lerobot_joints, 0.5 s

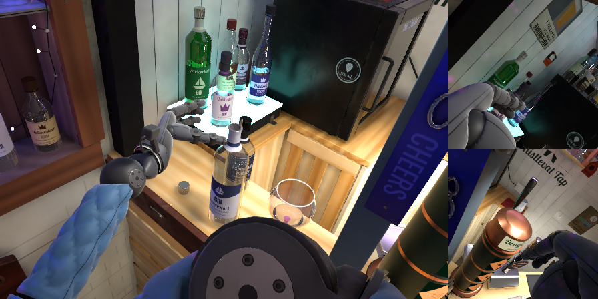R joints 143 7 -85 103 -73 93 -83, 294 55 1606, 0 0 -100, 100 0 0, 96, tips 17 -13 122, 29 106 124, 6 107 125, -18 107 121. L joints -49 27 61 125 86 -19 55, 303 578 1394, 91 -40 -9, -40 -91 -6, 96, tips 17 13 122, 29 -106 123, 6 -107 124, -18 -107 121. Torso joints 679. Camera -114 207 1765, 62 48 -62, 66 -74 9
{"right_j1.pos": 143.4, "right_j2.pos": 7.1, "right_j3.pos": -84.7, "right_j4.pos": 103.0, "right_j5.pos": -72.5, "right_j6.pos": 93.3, "right_j7.pos": -82.8, "right_grip.pos": 100, "right_thumb_x.pos": 16.8, "right_thumb_y.pos": -12.7, "right_thumb_z.pos": 121.9, "right_index_x.pos": 29.1, "right_index_y.pos": 105.9, "right_index_z.pos": 123.5, "right_middle_x.pos": 5.6, "right_middle_y.pos": 107.0, "right_middle_z.pos": 124.6, "right_ring_x.pos": -18.0, "right_ring_y.pos": 106.8, "right_ring_z.pos": 121.1, "left_j1.pos": -48.8, "left_j2.pos": 27.4, "left_j3.pos": 60.9, "left_j4.pos": 124.6, "left_j5.pos": 86.2, "left_j6.pos": -19.0, "left_j7.pos": 55.2, "left_grip.pos": 100, "left_thumb_x.pos": 17.2, "left_thumb_y.pos": 13.0, "left_thumb_z.pos": 121.9, "left_index_x.pos": 29.1, "left_index_y.pos": -106.1, "left_index_z.pos": 123.4, "left_middle_x.pos": 5.6, "left_middle_y.pos": -106.7, "left_middle_z.pos": 124.4, "left_ring_x.pos": -18.0, "left_ring_y.pos": -107.1, "left_ring_z.pos": 121.2, "t1.pos": 679.4}

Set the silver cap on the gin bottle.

{"right_j1.pos": 143.4, "right_j2.pos": 7.2, "right_j3.pos": -84.7, "right_j4.pos": 103.1, "right_j5.pos": -72.5, "right_j6.pos": 93.3, "right_j7.pos": -82.9, "right_grip.pos": 100, "right_thumb_x.pos": 16.8, "right_thumb_y.pos": -12.7, "right_thumb_z.pos": 121.9, "right_index_x.pos": 29.1, "right_index_y.pos": 105.9, "right_index_z.pos": 123.5, "right_middle_x.pos": 5.6, "right_middle_y.pos": 107.0, "right_middle_z.pos": 124.6, "right_ring_x.pos": -18.0, "right_ring_y.pos": 106.8, "right_ring_z.pos": 121.1, "left_j1.pos": -47.2, "left_j2.pos": 36.0, "left_j3.pos": 67.4, "left_j4.pos": 112.7, "left_j5.pos": 103.7, "left_j6.pos": -36.0, "left_j7.pos": 25.6, "left_grip.pos": 100, "left_thumb_x.pos": 17.0, "left_thumb_y.pos": 13.6, "left_thumb_z.pos": 121.3, "left_index_x.pos": 29.0, "left_index_y.pos": -106.9, "left_index_z.pos": 123.1, "left_middle_x.pos": 5.6, "left_middle_y.pos": -106.9, "left_middle_z.pos": 124.4, "left_ring_x.pos": -18.4, "left_ring_y.pos": -107.0, "left_ring_z.pos": 121.3, "t1.pos": 678.7}
